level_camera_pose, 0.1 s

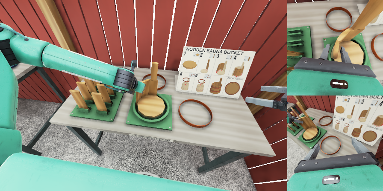R 449 324 302, -44 54 72, 85 1 52, 110. L -27 440 459, 24 77 59, 89 6 -45, 38. Base. Camera 1389, 0 74 67, 100 0 0
R612581325456554572585501552110 L493610365524577559589506455038 B500500500

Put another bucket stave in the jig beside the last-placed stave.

L492604361
